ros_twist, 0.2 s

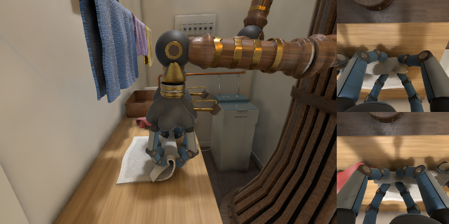R 542 88 911, 5 0 -100, 71 71 4, 28, tips 0 -25 177, 25 -1 176, 0 23 176, -24 0 176. L 542 233 911, 5 0 -100, -71 71 -3, 49, tips 0 32 177, 36 3 179, -5 -36 179, -30 0 176. Base. Camera 534 632 1202, 3 -93 -36, -100 -2 -3

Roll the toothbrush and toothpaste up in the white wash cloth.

right_twist: {linear: {x: 0.018, y: -0.001, z: 0.032}, angular: {x: -0.02, y: 0.11, z: 0.01}}
right_gripper: {position: 0.026}
right_thumb: {thumb_x: 0.000, thumb_y: 0.000, thumb_z: 0.000}
right_index: {index_x: -0.005, index_y: 0.000, index_z: 0.000}
right_middle: {middle_x: 0.000, middle_y: 0.000, middle_z: 0.000}
right_ring: {ring_x: 0.000, ring_y: 0.000, ring_z: 0.000}
left_twist: {linear: {x: 0.019, y: -0.002, z: 0.033}, angular: {x: 0.02, y: 0.12, z: 0.01}}
left_gripper: {position: 0.033}
left_thumb: {thumb_x: 0.000, thumb_y: 0.000, thumb_z: 0.000}
left_index: {index_x: 0.000, index_y: 0.000, index_z: 0.000}
left_middle: {middle_x: 0.000, middle_y: 0.000, middle_z: 0.000}
left_ring: {ring_x: 0.006, ring_y: 0.000, ring_z: 0.000}
cmd_vel: {linear: {x: 0.000, y: 0.000}, angular: {z: 0.00}}
